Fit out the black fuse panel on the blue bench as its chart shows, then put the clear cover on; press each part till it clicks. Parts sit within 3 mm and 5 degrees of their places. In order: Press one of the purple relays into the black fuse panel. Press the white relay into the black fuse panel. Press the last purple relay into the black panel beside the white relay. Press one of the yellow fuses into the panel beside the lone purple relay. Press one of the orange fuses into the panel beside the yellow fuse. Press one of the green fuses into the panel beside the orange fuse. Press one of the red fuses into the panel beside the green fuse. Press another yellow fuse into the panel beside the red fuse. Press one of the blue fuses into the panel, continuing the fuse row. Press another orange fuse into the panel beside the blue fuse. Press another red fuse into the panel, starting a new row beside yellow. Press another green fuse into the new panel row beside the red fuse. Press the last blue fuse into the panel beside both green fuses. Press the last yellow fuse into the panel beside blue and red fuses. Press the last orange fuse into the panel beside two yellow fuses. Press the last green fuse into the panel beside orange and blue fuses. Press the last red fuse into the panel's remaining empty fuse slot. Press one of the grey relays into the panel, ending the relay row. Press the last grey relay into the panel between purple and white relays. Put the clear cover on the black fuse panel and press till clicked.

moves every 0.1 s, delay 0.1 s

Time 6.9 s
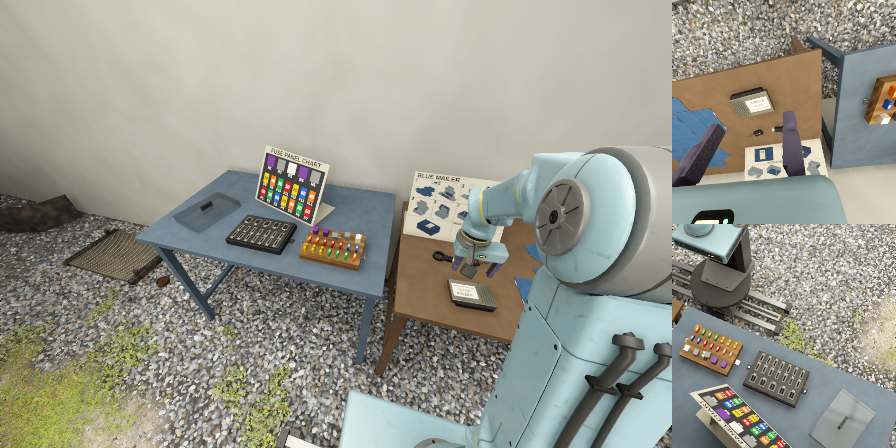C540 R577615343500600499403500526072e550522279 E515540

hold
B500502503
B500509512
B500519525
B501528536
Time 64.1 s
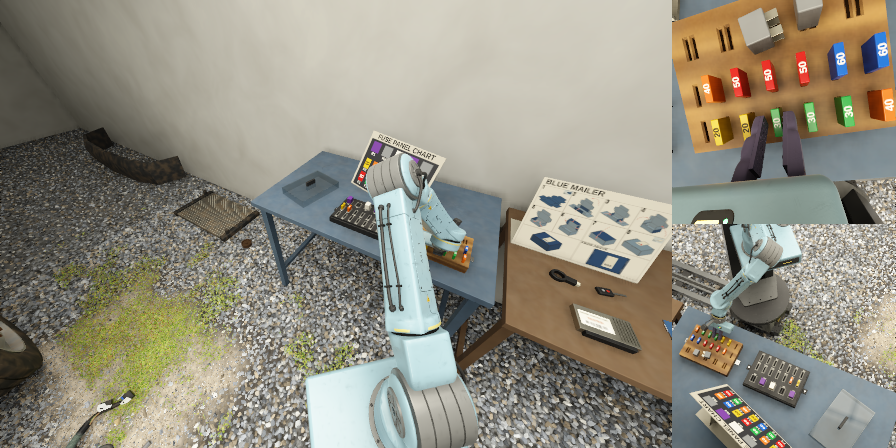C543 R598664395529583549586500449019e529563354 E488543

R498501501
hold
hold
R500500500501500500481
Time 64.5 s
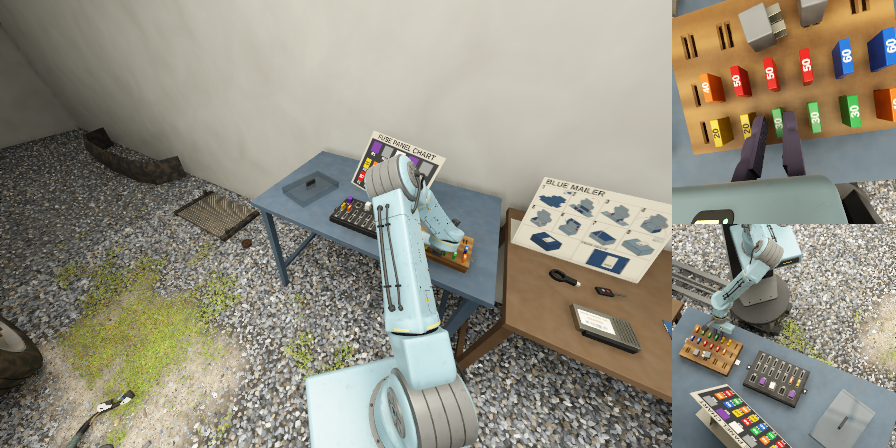C543 R597665395529583549586500449019e528564355 E488543

hold
hold
hold
hold
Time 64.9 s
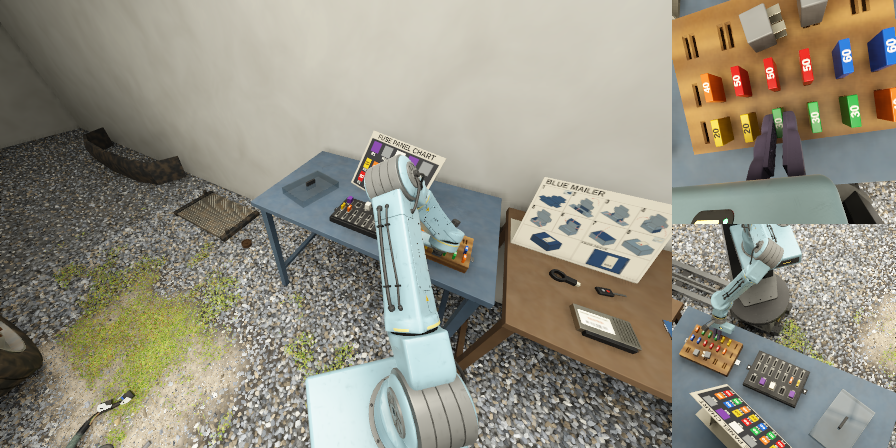C543 R597665395529582549586501449008e528564355 E488543

hold
R500499500
R500492500
R500483500
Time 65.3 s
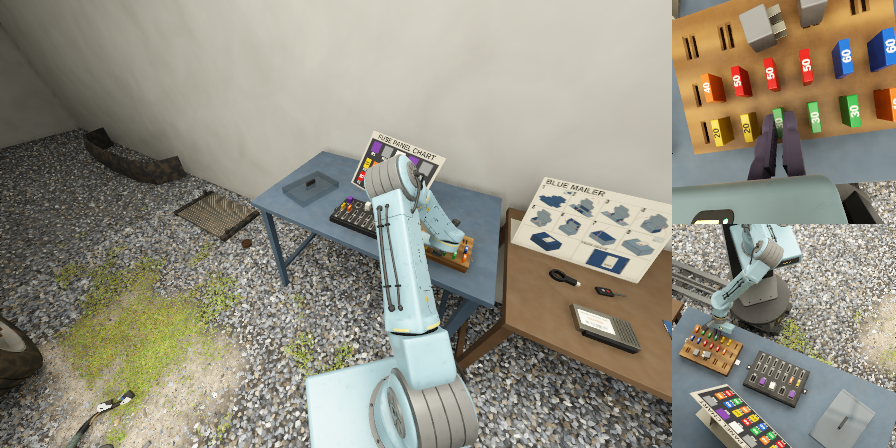C543 R597664395529582549586501449008e528564355 E488543

R497475502
R493473506
R484479512
R476487519
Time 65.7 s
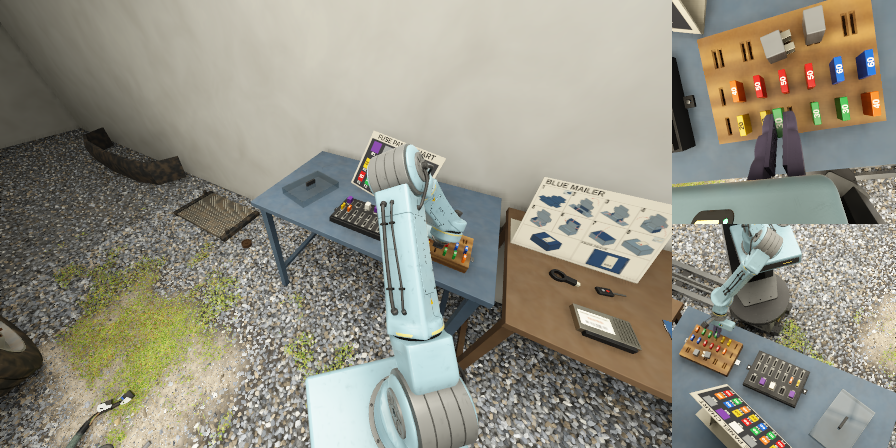C543 R595654397529582549586501449008e528555349 E489543

R467494525499500500500e484496494
R462498530
R459500531
R459500531
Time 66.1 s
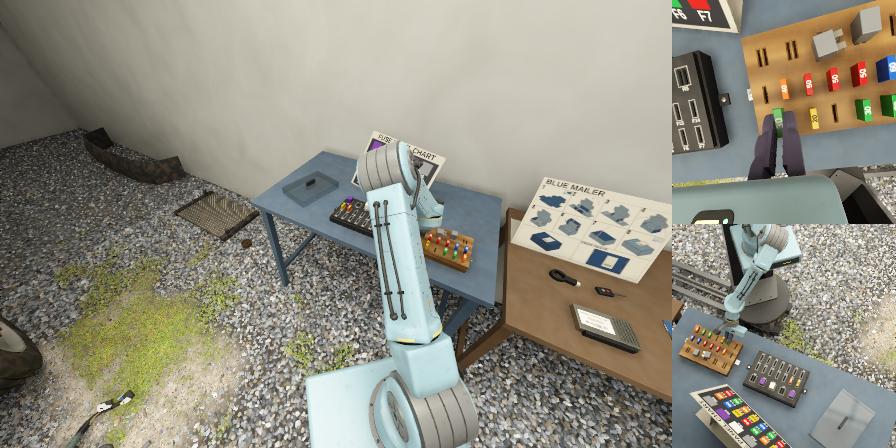C543 R580652408529583549586500449008e522552345 E489543

R463500529e485506501
R466500527e470516505
R465501527e459524506
R462500528e456529505
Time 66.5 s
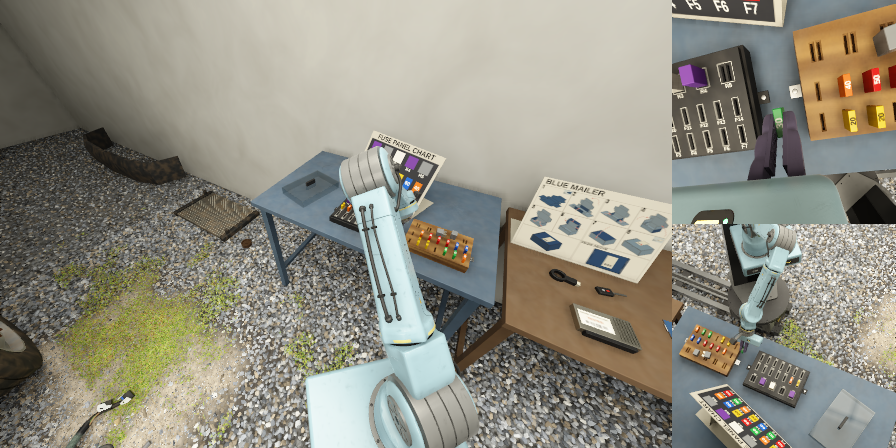C543 R565652421529582549586500449008e514555346 E488543

R460500531
R458500532
R458500533
R458500532
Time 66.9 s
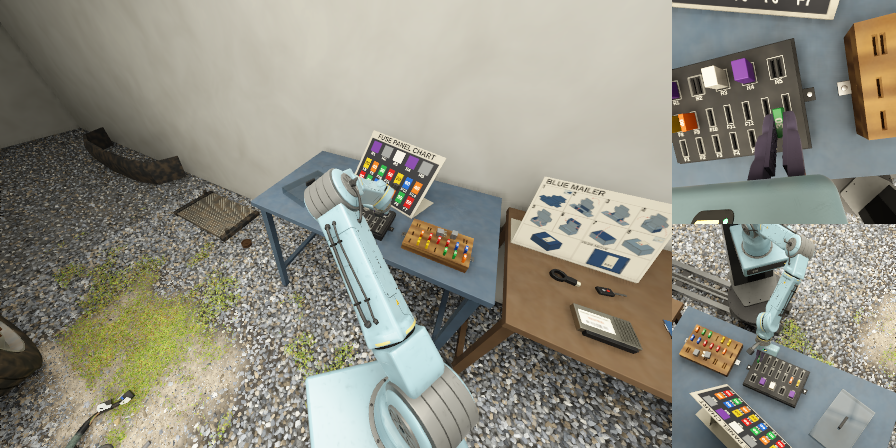C543 R547651434529582549586500449008e496569348 E488543

R459500532
R460501531
R465504527
R472510521
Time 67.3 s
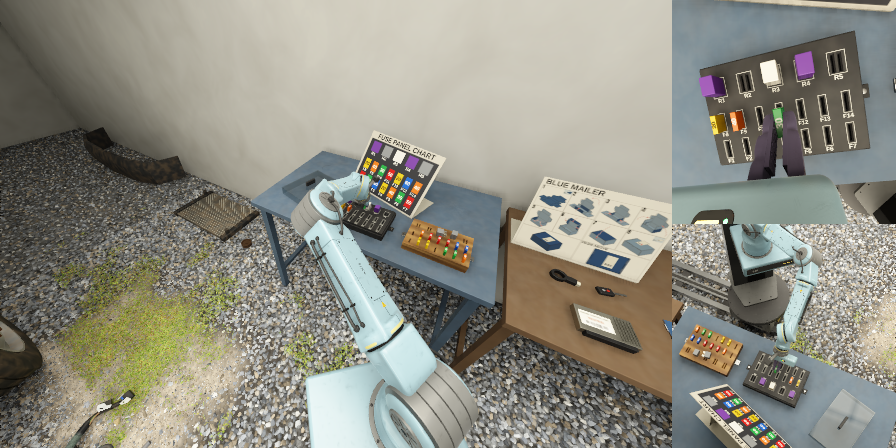C543 R530652448529582549586500449008e487583350 E488543

R482513514
R491515507
R497513503
R500509501
